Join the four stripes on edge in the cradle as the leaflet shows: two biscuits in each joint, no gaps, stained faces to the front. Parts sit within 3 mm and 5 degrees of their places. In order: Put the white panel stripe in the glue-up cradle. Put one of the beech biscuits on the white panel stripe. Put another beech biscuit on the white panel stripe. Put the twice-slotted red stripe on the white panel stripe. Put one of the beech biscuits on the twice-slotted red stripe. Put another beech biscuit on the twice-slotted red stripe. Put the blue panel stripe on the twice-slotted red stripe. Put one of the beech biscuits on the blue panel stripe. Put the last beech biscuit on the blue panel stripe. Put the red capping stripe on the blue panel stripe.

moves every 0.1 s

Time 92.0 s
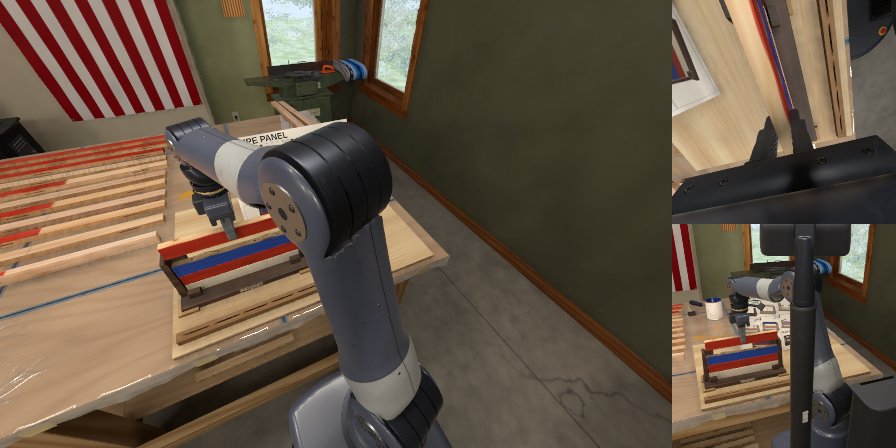C545 R438612354500600501541501409018e497536296

R501508501
R501509500
R501509499
R501509499
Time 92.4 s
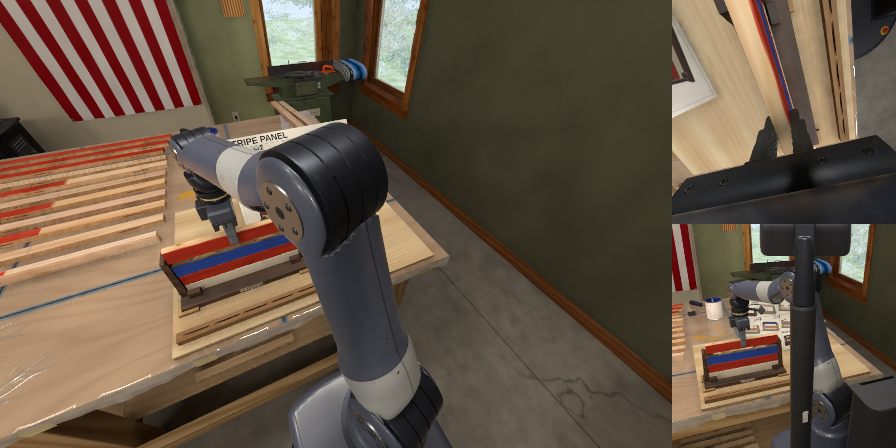C545 R437616354500600501541501409018e497536297

R501509500
R501509500
R501508500
R501505500500500500500
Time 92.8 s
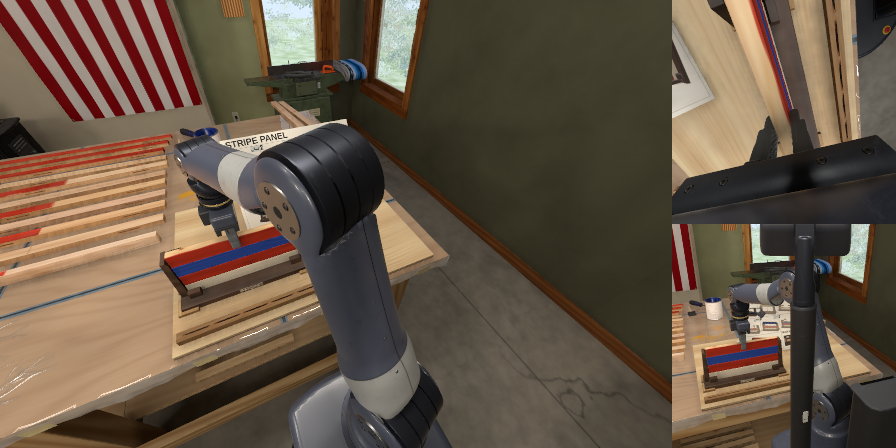C545 R437619354500600501541501409018e496537298

hold
hold
R501504500500500500526
hold
hold
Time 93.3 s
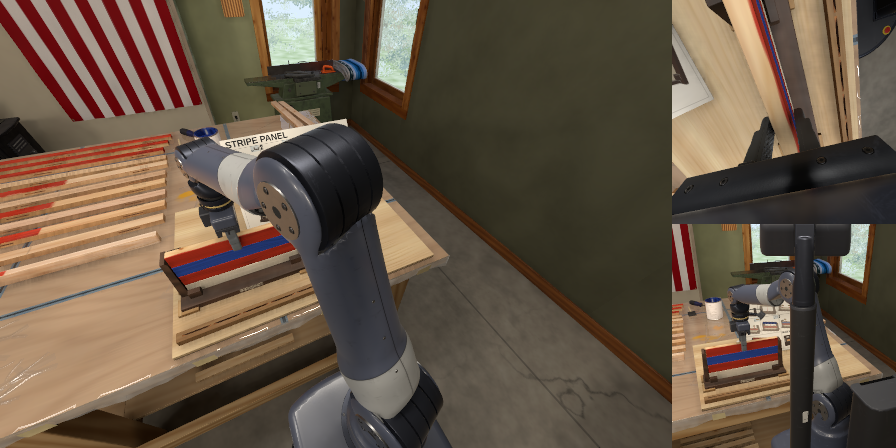C545 R437621354500600501541501409032e496537298

hold
hold
hold
R501494500
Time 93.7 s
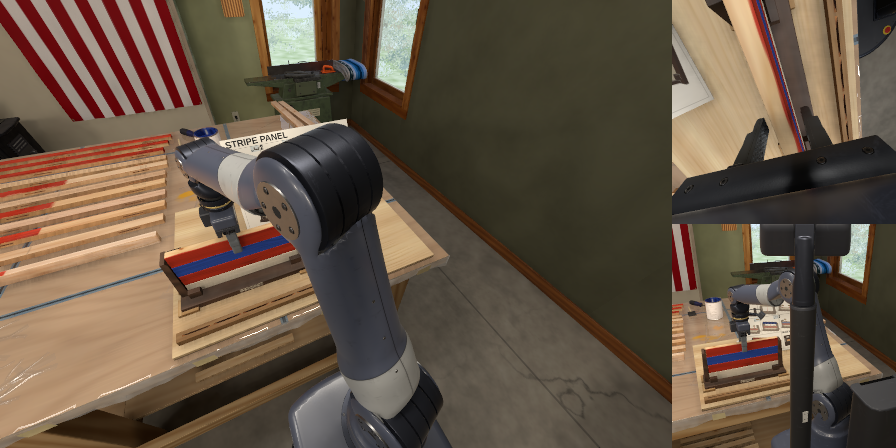C545 R437620354500600501541501409044e496537298

R501486500
R502477498
R504469494
R507465487
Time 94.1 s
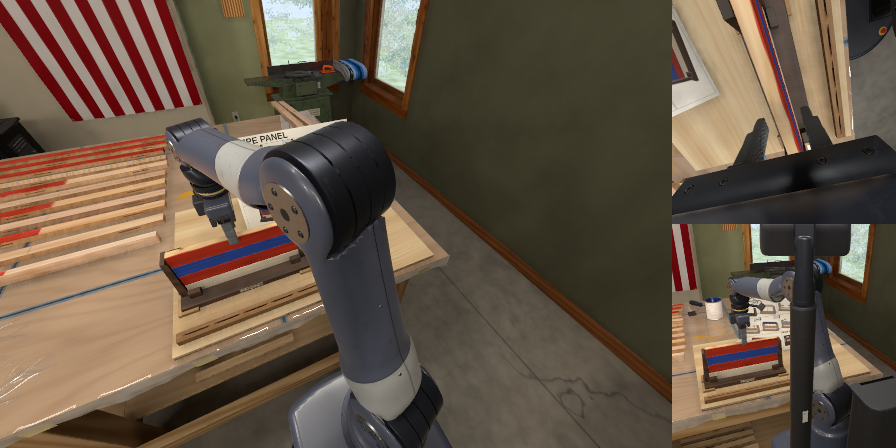C545 R438610352500600501541501409044e498536295

R510463479
R513463472
R515465469
R515468468
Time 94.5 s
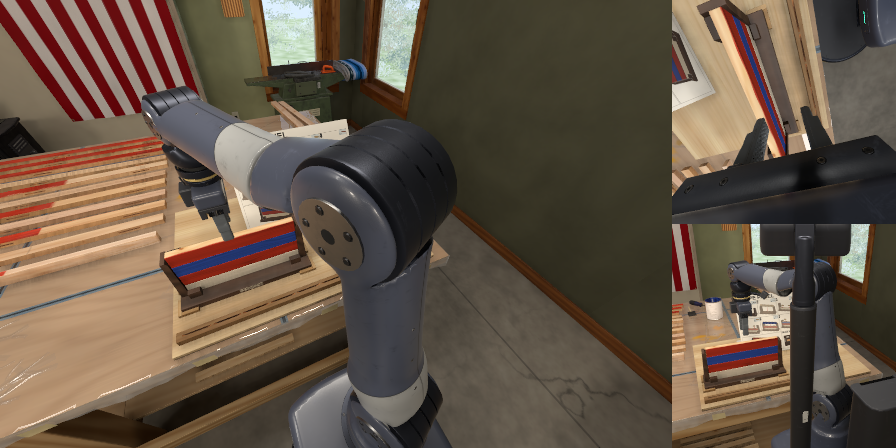C545 R444594340500600501541501409044e506531286

R516472468
R514481472
R510491479
R506499487
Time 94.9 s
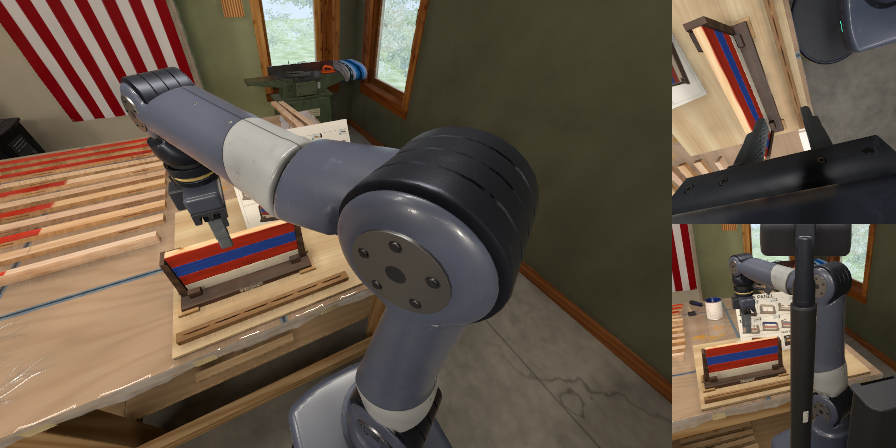C545 R448588329500600501541501409044e515529278

hold
hold
hold
hold
